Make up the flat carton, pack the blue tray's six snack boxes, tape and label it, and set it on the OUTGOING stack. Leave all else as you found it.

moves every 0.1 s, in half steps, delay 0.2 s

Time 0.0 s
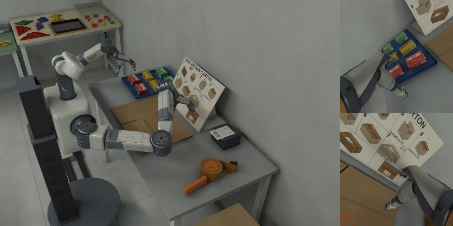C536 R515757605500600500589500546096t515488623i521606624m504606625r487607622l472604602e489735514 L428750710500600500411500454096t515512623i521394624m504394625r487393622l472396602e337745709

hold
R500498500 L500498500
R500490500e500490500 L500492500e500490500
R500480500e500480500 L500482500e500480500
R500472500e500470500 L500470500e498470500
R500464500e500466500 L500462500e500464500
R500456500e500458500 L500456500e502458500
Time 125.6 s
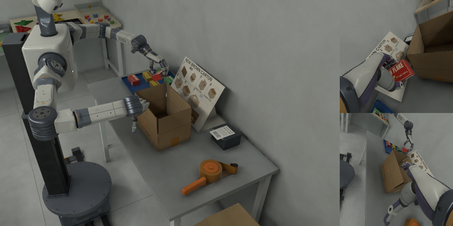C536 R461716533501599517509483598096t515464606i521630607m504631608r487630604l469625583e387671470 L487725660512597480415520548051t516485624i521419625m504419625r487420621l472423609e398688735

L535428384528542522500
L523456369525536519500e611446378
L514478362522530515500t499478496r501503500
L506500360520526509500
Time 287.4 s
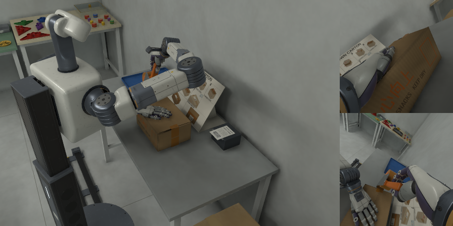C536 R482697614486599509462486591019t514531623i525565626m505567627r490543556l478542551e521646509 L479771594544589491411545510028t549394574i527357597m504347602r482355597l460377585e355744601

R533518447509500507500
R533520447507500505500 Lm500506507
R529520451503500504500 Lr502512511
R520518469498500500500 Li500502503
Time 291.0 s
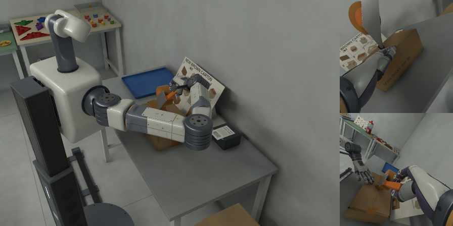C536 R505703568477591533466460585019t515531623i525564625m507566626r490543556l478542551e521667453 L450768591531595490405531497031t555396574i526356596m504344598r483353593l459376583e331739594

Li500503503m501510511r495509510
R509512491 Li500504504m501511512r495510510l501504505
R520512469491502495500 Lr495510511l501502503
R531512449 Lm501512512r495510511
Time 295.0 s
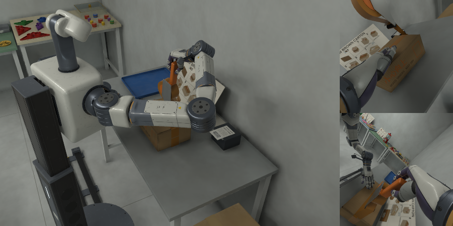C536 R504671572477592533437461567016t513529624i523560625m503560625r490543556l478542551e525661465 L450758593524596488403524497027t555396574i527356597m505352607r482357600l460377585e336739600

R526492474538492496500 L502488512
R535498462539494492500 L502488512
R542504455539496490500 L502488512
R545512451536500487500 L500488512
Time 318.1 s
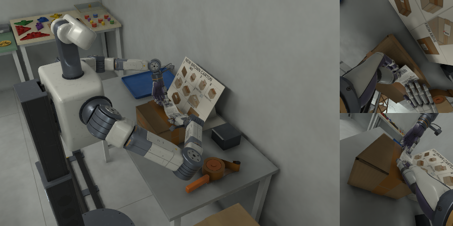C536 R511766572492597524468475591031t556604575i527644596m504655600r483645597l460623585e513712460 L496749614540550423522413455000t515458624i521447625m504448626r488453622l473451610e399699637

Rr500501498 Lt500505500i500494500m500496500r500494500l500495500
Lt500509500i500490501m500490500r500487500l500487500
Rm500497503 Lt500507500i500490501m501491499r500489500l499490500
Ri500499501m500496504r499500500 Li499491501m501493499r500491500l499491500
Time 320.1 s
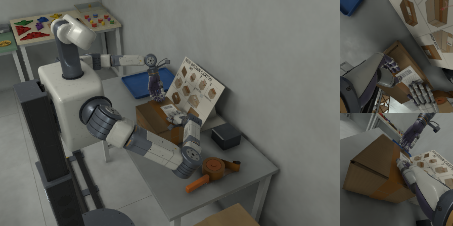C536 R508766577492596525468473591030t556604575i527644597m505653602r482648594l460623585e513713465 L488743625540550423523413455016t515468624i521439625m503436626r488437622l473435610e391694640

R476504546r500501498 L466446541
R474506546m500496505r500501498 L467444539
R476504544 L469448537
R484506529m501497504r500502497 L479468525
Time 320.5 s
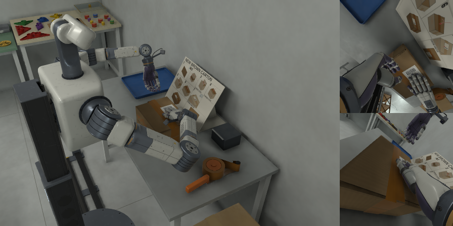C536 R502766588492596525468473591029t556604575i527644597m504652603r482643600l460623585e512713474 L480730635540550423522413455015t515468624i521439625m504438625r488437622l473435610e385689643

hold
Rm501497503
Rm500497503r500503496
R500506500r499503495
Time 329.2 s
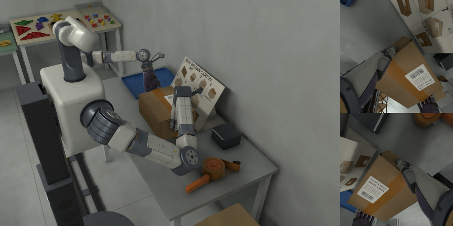C536 R506731572464545582526589463030t556604574i527644596m504654601r482646596l460624584e512716465 L487731611544543421512410457030t555396575i527356596m504347601r482355598l460378586e386691636

Rl499503494 Lm500508509 B499490494
Rl499502497 Lt500501502r501502502 B499491494
Rt499500500i500495506m501492508r501492509l500499500 Lt502501502r501501501 B500492495
Rl500499501 Lt501501501m499507508 B500494496
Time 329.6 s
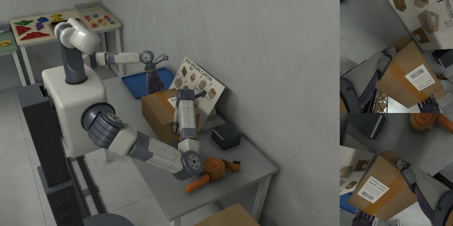C536 R509731566465545583525589462030t556604574i527644596m505654601r482646596l459626582e514716459 L491731605542543420512410457030t555397575i527356596m504346602r482355598l460378586e391691632

Rm501492509r501492508 Lt500501502m499508508r500502502 B500495497
Rr501492509l501500500 Lm499510509
Rt501500500r501492508l500499501 Lm499511510 B500499499
Rl500500499 Lt501502502m500508508 B500499499
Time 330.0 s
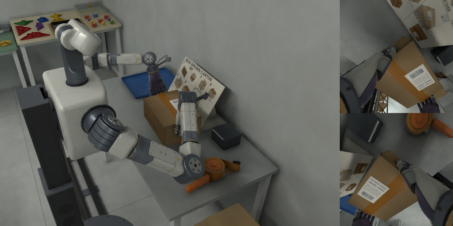C536 R511731563466545583525589462030t555604574i527644597m504654601r482646597l460623585e515716456 L494731602541544420511410457030t555396575i527356596m504346602r482355597l460378586e393691631

Rl500500499 Lt502502502 B500498499
Lt501501501m500508509 B500497498
Ri500496504m500493507 Li499505505 B500495497
Lm499509509 B500493495
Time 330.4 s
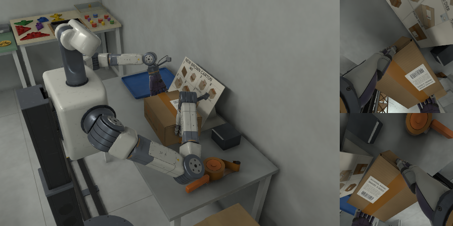C536 R511731562466545583525589462030t556604574i527643597m504654602r482645597l460623586e515716455 L494731601541544420511410457030t556396575i527356596m505346601r482355597l460378586e394691630

Rl500500498 Li499505506m499508508 B500492495
Ri500496504l500500498 B500491494
Rl500501497 Lm499509509 B499490494
Rl500502496 B500490493
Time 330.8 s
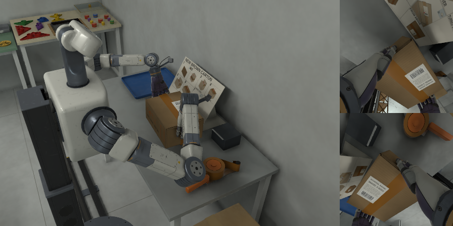C536 R514731558467545583524589462030t556604574i527643597m504653602r482645598l460623586e516716451 L497731598540544419510411457030t556396574i527356596m504346601r482355597l460378586e397691627

Rl499502495 Li499506506 B501490493
Rl499503494 Lt500502502 B500490493
Rm501492508l499503494 Li499505505 B499490494
Rr501492508l499504493 Li499506506m500509509r500502503 B500490494
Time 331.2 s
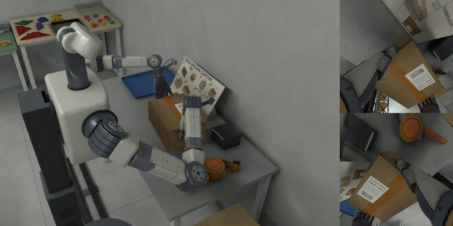C536 R518731551469545584523589461030t556604574i527643597m504654601r482645597l460624584e517716444 L502731591538544418509411456030t556396575i527356596m504346602r482355597l460378586e402691624

Rl500501498 Lt502501501 B501491495
Rl501500500 Lt503502501 B500492495
Rl500499501 Lt503501501r501503503 B500494496
Lt499501501r501504504 B500495497
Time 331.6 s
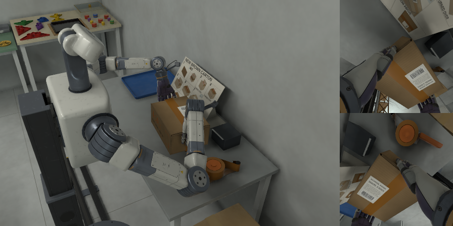C536 R520731546471545585523589461030t556604574i527643597m504654601r482645597l460625583e518716439 L504731587537544418509411456030t556397575i527356596m504347602r482355598l460378586e406691620

Rl499500500 Lt500500501 B500497498
Lt499500501i499506507r500502502
Ri500496505l500500499 B500499499
Rm501492509l500500499 B500498499
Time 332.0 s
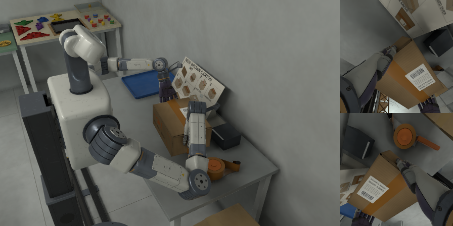C536 R521731544471545585523589461030t556604574i527643597m504654602r482645597l460623585e518716437 L506731584536544418508411456030t556396575i527357596m504347602r482356598l460378586e408691619

Lm500509509 B500497498
Rr501492509l500500499 B500495496
Ri500497504m501492508 B500493495
Rm502493507l500500498 B501492495
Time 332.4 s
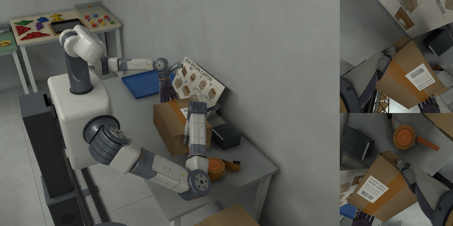C536 R522731543472545585523589460030t556604574i527643597m504654602r482645597l460623585e519716436 L507731583535544417508411456030t556396574i527356596m504347602r482355597l460378586e409691618

Ri500495505r501493507l499500498 B501491495
Ri500493507m502492508r501491508l499501497 B500490494
Ri500493506r501492508l499502496 Lr501502502 B500490493
Ri500497502r501492507l499502495 Lm500509510 B501490493
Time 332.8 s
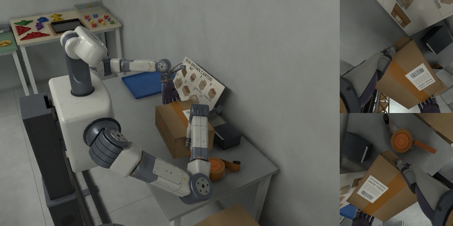C536 R525731537473545585522589460029t556604574i527643598m504653602r482645598l460623586e520716430 L511731578534544417508411456030t556396574i527356596m504346602r482355597l460378586e413691615

Ri500497502l499503494 Li500506506 B501490493
Ri500497503r501493507l499503494 B501490494
Ri500496505l499503496 L504494483t499501502i500507507m501508508 B501490494
Rl500501498 B500491494
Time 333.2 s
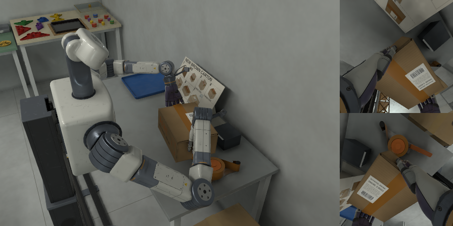C536 R528731532475545586521589460029t556604574i527643596m504654602r482645597l460624584e521716425 L514731572533544416507411456030t556396574i527356596m504346602r482355597l460378586e418691611

Ri500496505r501491509l500500499 B500492495
Ri500496504l501498502 Lm500509509 B501494496
Rl501498503 B501495497
Rr501491509
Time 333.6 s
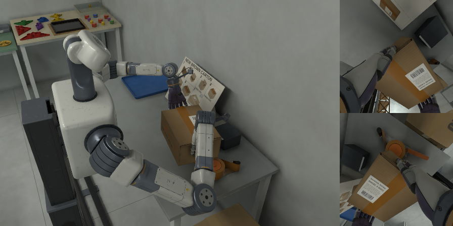C536 R530731526476545586520589459030t556604574i527644597m504654601r482645597l460625582e522716420 L517731567531544416506411456030t556396575i527356596m504346602r483355597l460378586e422691608

Lm500509509 B500499499
Ri500496505r501491510l500499501 Lt499500501i499507507r500502502 B500499499
B500498498
B500496498
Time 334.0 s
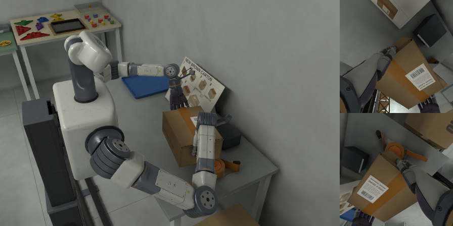C536 R531731525477545586520589459030t556604574i527643596m504654601r482645597l460624584e522716419 L519731566531544416506411456030t556396575i527356597m504347602r483355597l460378586e423691607

Rm501491509r501491509 Lr500502503 B501495497
Rr501492508 B501493496
Rl500499501 B501492495
Ri499496504r501491509 Lr500502502 B501491494
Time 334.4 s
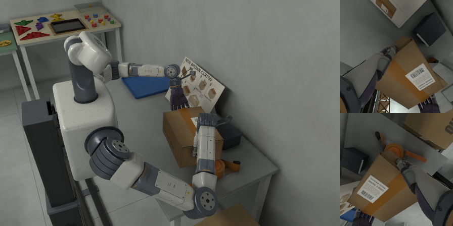C536 R533731523477545586520589459030t556604574i527643597m504653602r482645598l460623585e522716416 L520731564530544415505411456030t556396575i527356596m504347602r482355597l460378586e425691605

Lr500501501 B501490493
B501489493
Lr501502502 B501489493
Rl500499501 Li500507508 B501490493
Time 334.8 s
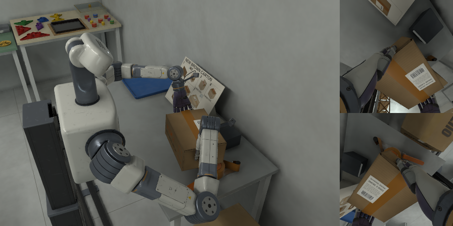C536 R536731516479545587519589459029t556604574i527643597m504653602r482645598l460623585e523716410 L524731558528544415505411455030t555396575i527357596m504347602r482355597l460378586e429691601

B502490494
Lm501510509 B502491494
Ri500497504l500499502 B501492494
Lt499500500i499506507 B500493495
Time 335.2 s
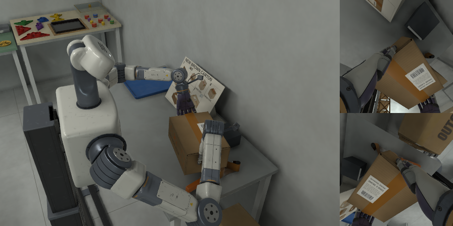C536 R538731511480545587519589458029t556604574i527643597m504653602r482645598l460623585e524716405 L528731553527544414504411455030t556396575i527356597m504347602r483355597l460378586e434691597

Rl500499501 B501494496
Rl500498502 Li499507508 B501495497
Ri500496504r501492508 Li499508508r500502502
Rl500499501 Lt499500501i499510510
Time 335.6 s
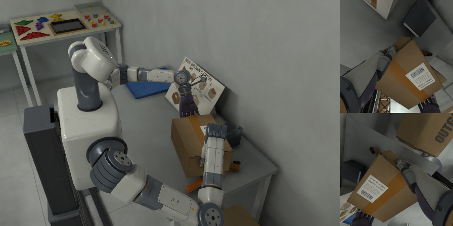C536 R540731506482545587518589458030t556604574i527644597m504653602r482645598l460623586e525716401 L530731548526544414503411455030t555396574i527356596m505347601r483355597l460378586e437691595

Ri500496503m502492508 Lt498500501 B501499499
Ri500497503 Li499507507m500510510 B501497498
Lt499500501r499502503 B500496498
Ri500496504l499500500 Lt499500501i499506506 B500495497
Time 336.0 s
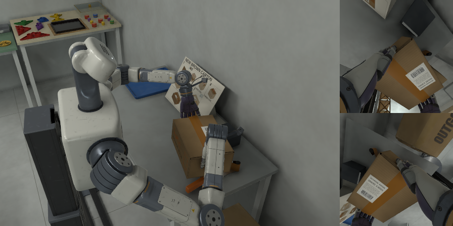C536 R541731506482545587518589458029t556604574i527643597m504653602r482645598l460623586e525716400 L531731548525544414503411455029t554396574i527356597m505347602r483355597l460378586e438691594

Ri500497503 Li499507507m500510511 B501493495
Lt501501501m500511512r500502502 B502491494
Ri500496504l500499501 Lm500511511 B502491494
Lt502501500i499507507r500501501 B502490494
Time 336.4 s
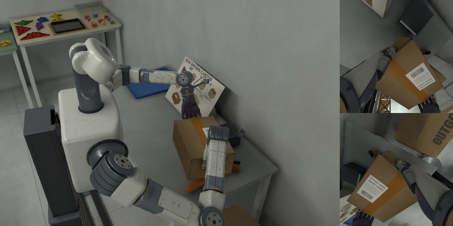C536 R543731501483545588517589458029t556604574i527643597m504653602r482645597l460623585e525716396 L533731543524544414502411455029t554396575i527356596m504346602r482355598l460378586e441691591

Ri500496505 Lm500510510r500502502 B502490494
Ri500497504 Lt502501500 B502490493
Ri500496505 Lt501500501 B502490493
R494492513i500497504 Lt502501500 B502490493
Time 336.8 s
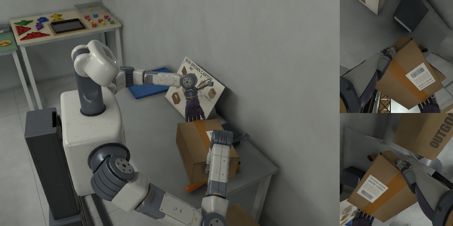C536 R545731496484545588516589458029t556604574i527643597m504653602r482645597l460623585e526716390 L537731538523544413502411455029t554396574i527356596m504347602r482355597l460378586e445691587

B502491494
Ri500497503r502492508l500499501 B501492495
Ri500497503m502492509 Lt500500501m500511511 B501493496
Lt501501501 B501495496
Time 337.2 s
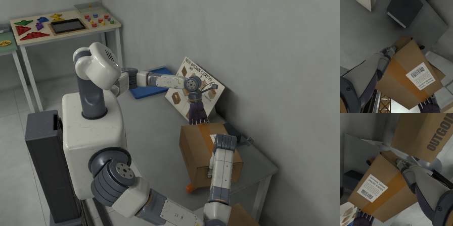C536 R548731490486545588516589457030t556604574i527644597m504653602r482645597l460623585e527716385 L540731532521544413501411455030t557397574i527356596m504346602r482355597l460378586e449691583

Ri500496504 Lt500500501i499508508 B501497497
Rm502493508 Lt499500501 B501498499
Rm502492508
Rm502491509 Lt498500501 B500498499
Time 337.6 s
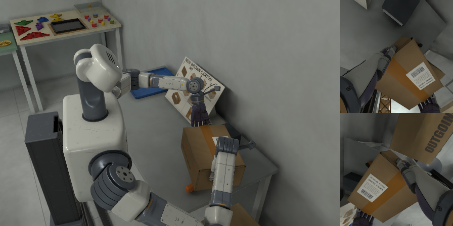C536 R549731487487545588515589457030t556604574i527643597m504654602r483645597l460623585e527716383 L542731529520544413500411455030t557396574i527357596m504346602r482355597l460378586e451691581

Rm502490510r501492508 Lt499501501 B501496497
Rm502493507 Lt500501501m501511510 B501494496
Lt500501501 B501492495
Lt499500501m501511510 B502491494
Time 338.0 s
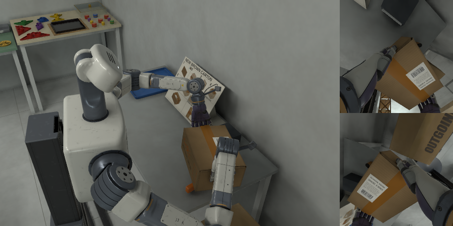C536 R550731486487545588515589457029t556604574i527643597m504653602r482645598l460623585e527716381 L543731528520544412500411455030t555396575i527357597m504347602r482355597l460378586e453691580

Rm502492508 Li499508508 B503491493
Lm501511511 B503491493
Rl500500501 B502491494
B501492495
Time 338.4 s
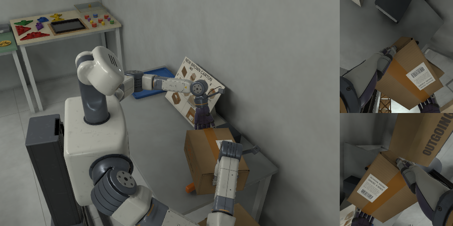C536 R553731479489545589514589457030t556604574i527643597m504653602r482645597l460623585e528716375 L547731522518544412499411455030t556396575i527357597m504347602r482355598l460378586e457691576

B501494496
Rm501492508l500497503 B501496498
Lm501510510
Lt499500500r499501502
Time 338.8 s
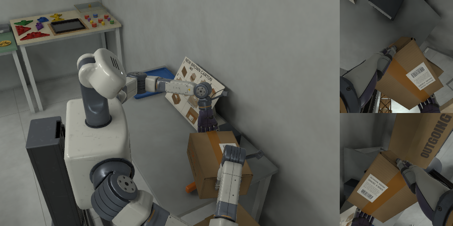C536 R555731475490545589514589457030t556604574i527643597m505653602r482645597l460623585e529716372 L549731518517544412499411455030t555396575i527357597m504347602r482355598l460378586e460691573

Ri499497504l500500499 Li499508509
hold
Lt501500500i499508509r500502502
Ri500497503 Li499507508
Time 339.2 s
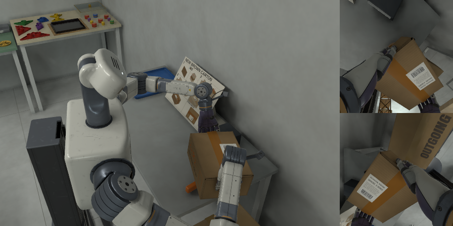C536 R555731475490545589514589457030t556604574i527644597m504653602r482645597l460623585e529716372 L549731518517544412499411455030t555396574i527356597m504347602r482355598l460378586e460691573

Ri500498502 Li499508508r500504504
Ri500498503l499500500 Lt499500501i499509509r500502501
Ri500497504 Li499510510r500501500
Ri500497503 Li499508508r500501501
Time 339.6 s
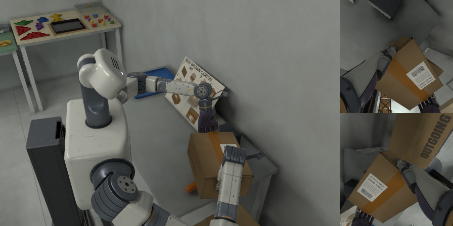C536 R555731475490545589514589457030t556604574i527644596m504654601r482645597l460623584e529716372 L549731518517544412499411455030t556396574i527356597m504347602r482355598l460378586e460691573

Ri499494506 Li499507507r500502502
R503492493510496499500t499500500i499495505l500500501 L502494461492500497500
R517492451510490499500i500496503m502492509l501499502 L508494418492494497500r500501502
R530492415510486501500l501499501 L512492379492488497500r501502503
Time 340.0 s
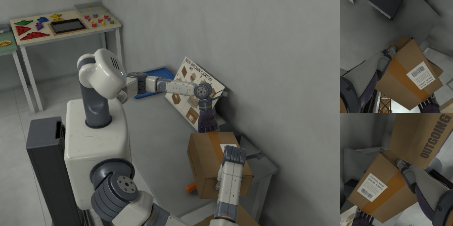C536 R555731475490545589514589457030t556604574i527644597m504654602r482645597l459623584e528715371 L549731518517544412499411455030t555396575i527356597m504347602r482355597l460378586e460692573

R535492398510484501500l501500500 L514492360492486497500r501501502
R533492396510482501500t501500500i499496505m502492508 L513492359492486497500
R532494402508482501500i499496504 L512492365492486497500
R533492406508484501500i499496505l500499501 L513492367492486497500t500501500i498508508r500500501
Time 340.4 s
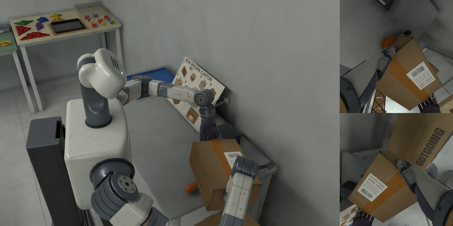C536 R562731453481544588518589459030t555604574i527643596m505654602r483645597l460624584e525713354 L552731494527544414503411455030t555396574i527356597m505347602r483355597l460378586e469696568

R533492406508484501500 L513492367492486497500
R532494402510482501500 L514492362492486497500r500501501
R530494401510482502500m501491509 L516492360492486497500t502501500r500501501
R529500407508482503500i500497504 L517498366491486495500t504501500r500502502
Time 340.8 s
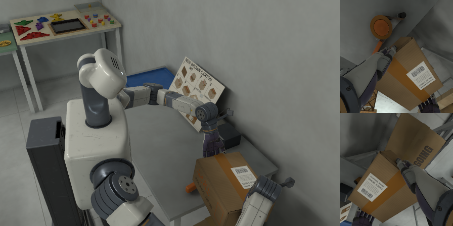C536 R568731434472545585522589460030t556604574i527643597m505654602r483645597l460623585e521708342 L554731474535544417508411455030t555396574i527356597m504347602r483355598l460378586e483701557

R529510409508484501500 L515508368491486495500t504501500r500501500
R525530422508484501500 L513526381491486495500
R516556443508488503500r500492509 L512550405491488495500t499500501
R507578469508492503500 L508574432r499500499
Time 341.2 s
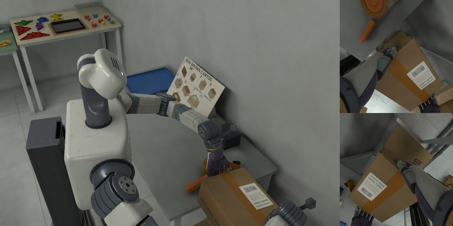C536 R576733411463545582526589463030t556604574i527644597m504654601r483645597l460623585e518704335 L557734450543544421512411456030t558397574i527357597m504347602r483356598l460378586e496707540

R499592492i500497503l499499501 L506588461491498495500t498500501
R493598509r501493508e488532514 L503596479t498500501r500500498
R490602518i500496504e491534520 L504596487t498499501r500500498
R490590518 L502584488t498499501i499507507r500499497
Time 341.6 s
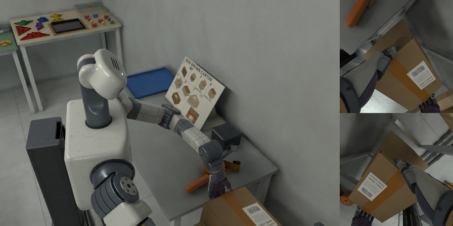C536 R578753402459544580528589465030t556604574i527644596m504654601r482645597l460623585e515709336 L558754441547544423514411457030t557397574i526357597m504347602r482356598l460378586e494715533

R490568516r501492508 L502562486r499498496
R492544515i500496505m502490510 L504540485t497499501m501509509r499497495
R492532517 L504528485r499497494
R492524517r501493507 L504522487t499500500r500497494
